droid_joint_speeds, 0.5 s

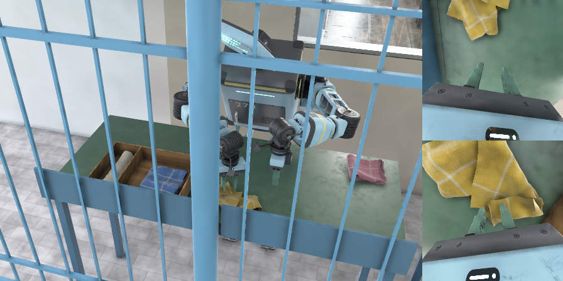R joints 125 4 -93 60 94 -89 28, 606 -7 39, 1 0 -100, 47 -88 1, 31. L joints 126 28 -81 77 92 -102 -40, 599 168 119, 0 -1 -100, -100 0 0, 40. Torso joints 339. Base. Camera 1874 280 1170, -79 -22 -58, -27 96 0

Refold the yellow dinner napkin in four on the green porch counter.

[-0.04, 0.01, -0.01, 0.03, -0.03, 0.03, 0.01, 0.72, 0.00, 0.00, 0.00, 0.00, 0.00, 0.00, 0.00, 0.64, 0.000, 0.000, 0.000, 0.000]
